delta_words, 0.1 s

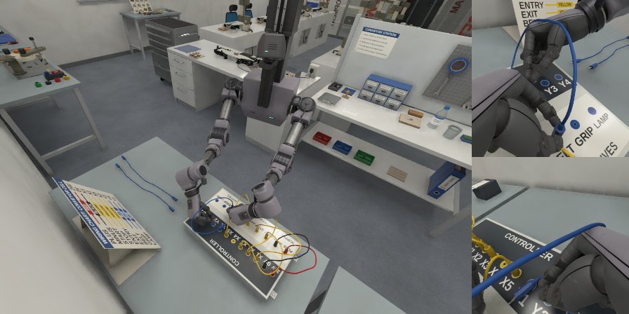R -54 848 489, 71 70 -9, -28 16 -95, 0, tips 15 40 124, 21 50 125, 5 44 74, -11 40 66, -27 38 59. L 39 846 548, -20 74 64, 87 -16 46, 2, tips 14 -34 124, 21 -56 125, 5 -44 64, -12 -43 57, -28 -40 52. Base. Camera 936, 4 68 73, 100 -6 0

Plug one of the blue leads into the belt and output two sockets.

R right 0t501504498i500495498m500500497r500500497l500500497 L right 0 close 2t502494499i500507497m500500500r500500500l500499499 B500500500
